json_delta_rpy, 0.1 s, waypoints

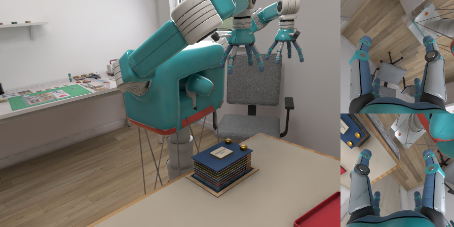R 290 15 1132, 0 0 -100, 0 100 0, 126, tips 0 -73 123, 72 0 123, 0 72 123, -72 0 123. L 308 374 1101, 0 0 -100, 0 -100 0, 126, tips 0 73 123, 73 0 123, 0 -73 123, -73 0 123. Base. Camera 698 -776 1308, -65 67 -36, 74 67 -8

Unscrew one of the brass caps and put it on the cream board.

{"right": {"position": {"x": -0.2, "y": 0.1, "z": 0.1}, "rotation": {"roll": 0.0, "pitch": -0.1, "yaw": 0.0}}, "left": {"position": {"x": -0.8, "y": 0.7, "z": 0.9}, "rotation": {"roll": 0.0, "pitch": -0.1, "yaw": 0.0}}, "base": {"forward": 7.2, "left": 1.4, "turn_left": -1.5}}
